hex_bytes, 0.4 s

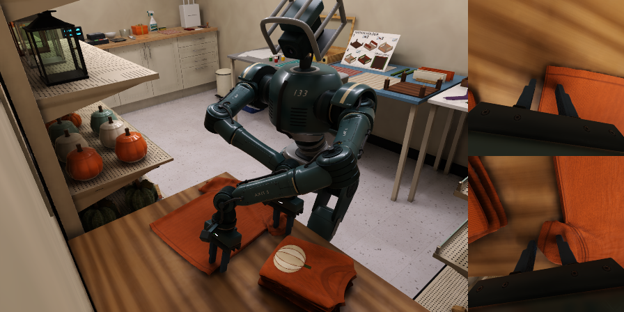R 118 733 816, -9 99 -10, -71 1 70, 39. L -88 732 674, -19 97 -18, -70 -1 72, 38. Base. Camera 1551, -3 49 87, 100 6 0

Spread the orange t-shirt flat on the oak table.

7FD813834800800800B637FD81183C800800800B5B800800800
